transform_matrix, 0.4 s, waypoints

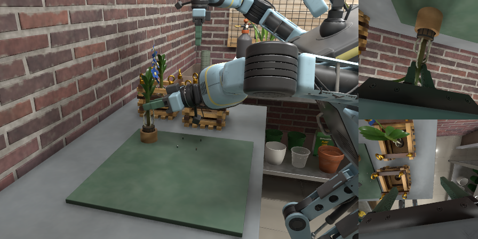R 534 -284 287, 0 0 -100, 0 -100 0, 110. L 671 81 130, 94 -16 -30, 17 99 0, 15. Base. Camera 488 959 433, 9 -93 -36, -100 -10 0
right matrix: 1.000 0.000 0.001 0.534 0.000 -1.000 0.000 -0.284 0.001 0.000 -1.000 0.287; gripper: 0.110
left matrix: -0.298 0.172 0.939 0.671 0.052 0.985 -0.164 0.081 -0.953 0.000 -0.302 0.130; gripper: 0.015
base: 0.000 0.000 0.000

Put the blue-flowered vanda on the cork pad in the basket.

left matrix: -0.306 0.173 0.936 0.670 0.057 0.985 -0.163 0.081 -0.950 0.004 -0.312 0.151; gripper: 0.011
